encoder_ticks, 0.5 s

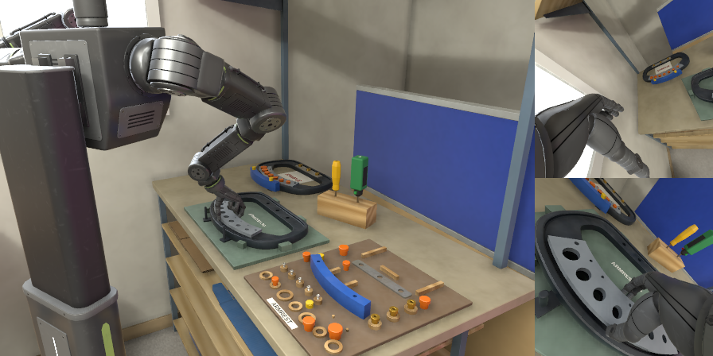R joints 69 8 -127 89 39 -76 138, 422 -31 51, -9 3 -100, 87 -49 -9, 50, tips 13 10 104, 20 72 105, 5 73 105, -8 35 47, -18 35 43. L joints -66 79 94 128 87 -81 27, 383 402 489, 0 0 -100, -100 0 0, 81, tips 13 10 103, 18 -89 104, 3 -90 105, -11 -90 102, -24 -88 86. Torso joints 889. Base. Camera -530 -805 609, 79 52 -33, 54 -84 -2
2830,2135,607,3064,2490,1186,3616,50,13,10,104,20,72,105,5,73,105,-8,35,47,-18,35,43,1295,2943,3122,3503,3033,1123,2356,81,13,10,103,18,-89,104,3,-90,105,-11,-90,102,-24,-88,86,889,0,0,2048

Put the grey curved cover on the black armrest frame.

2823,2129,603,3054,2479,1180,3622,36,15,41,97,19,57,104,5,57,102,-8,35,47,-18,35,42,1294,2944,3122,3503,3033,1123,2357,81,13,10,103,18,-89,104,3,-90,105,-11,-90,102,-24,-88,86,890,0,0,2048
